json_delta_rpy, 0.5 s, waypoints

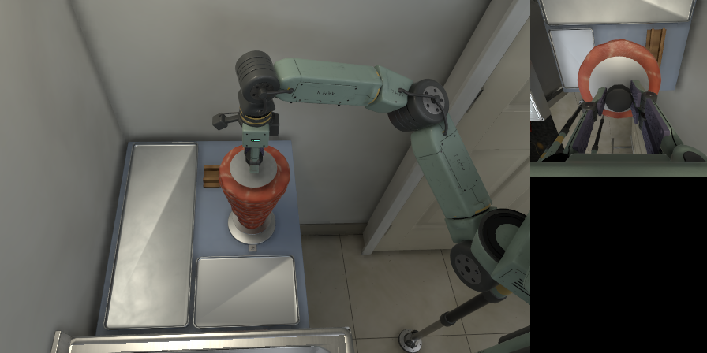R 741 179 327, 0 0 -100, 67 -74 0, 37. Base. Camera 389 591 1089, 33 -43 -84, -75 -66 4

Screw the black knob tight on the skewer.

{"arm": {"position": {"x": 0.8, "y": -0.4, "z": -1.1}, "rotation": {"roll": 0.1, "pitch": 0.0, "yaw": -62.0}, "grip": 0.28}, "base": {"forward": -0.1, "left": -0.2, "turn_left": 0.0}}
